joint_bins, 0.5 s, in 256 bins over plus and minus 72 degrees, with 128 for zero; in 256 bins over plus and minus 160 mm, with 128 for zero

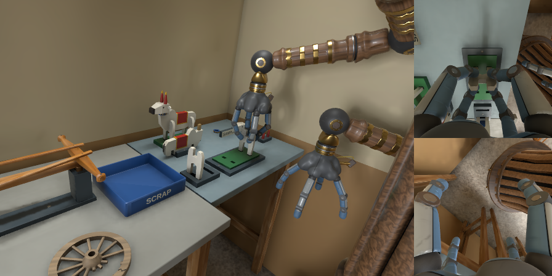R joints 49 22 -117 113 20 -102 -68, 339 58 787, 0 -1 -100, -79 62 0, 195, tips 0 -110 179, 109 0 179, 0 109 179, -109 0 179. L joints -54 78 117 118 -66 -74 21, 531 267 915, -1 0 -100, 3 -100 0, 34, tips 0 27 178, 27 1 178, 0 -27 179, -28 0 179. Torso joints 468. Base. Camera -377 456 1273, 92 -3 -39, 2 -99 11

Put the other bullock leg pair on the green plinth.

128 128 128 128 128 128 128 255 128 128 128 128 128 128 128 128 128 128 128 128 128 135 119 141 120 121 120 46 128 129 128 129 127 128 128 128 128 128 128 128 128 128 128 128
